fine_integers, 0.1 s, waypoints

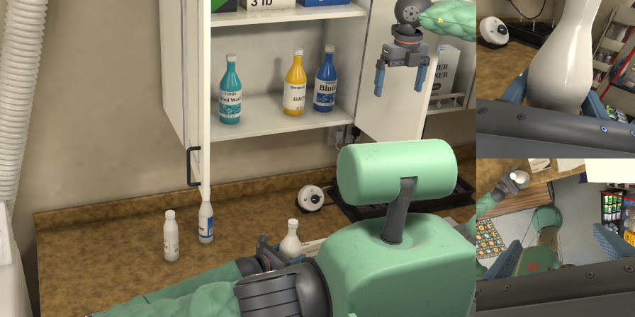R 479 -260 721, 0 0 -100, 0 -100 0, 110. L 628 -84 102, 32 -94 -10, -95 -32 0, 68. Camera -681 593 1304, 81 -29 -51, -32 -95 3
47875,-25967,72082,-31407,-3,35,11000,62798,-8386,10154,15303,-10988,13826,6821

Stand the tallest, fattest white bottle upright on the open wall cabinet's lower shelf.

47814,-26029,72104,-31415,-2,15,11000,62589,-7639,13552,15332,-10939,13896,5928
